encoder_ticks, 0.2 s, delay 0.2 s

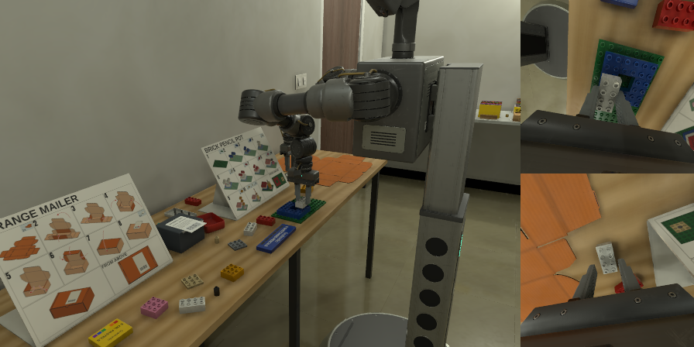R joints 88 29 -123 70 -58 9 -39, 598 -332 58, 0 -1 -100, 12 99 -1, 39. L joints 84 -3 -115 106 -67 -13 107, 370 9 59, 0 0 -100, 100 -3 0, 30. Torso joints 764. Base. Camera -220 1250 633, 50 -80 -32, -85 -52 -3
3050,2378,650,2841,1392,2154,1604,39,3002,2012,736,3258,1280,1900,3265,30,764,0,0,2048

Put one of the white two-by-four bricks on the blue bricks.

3050,2378,650,2840,1393,2154,1604,39,2997,2013,733,3261,1281,1893,3266,0,764,0,0,2048
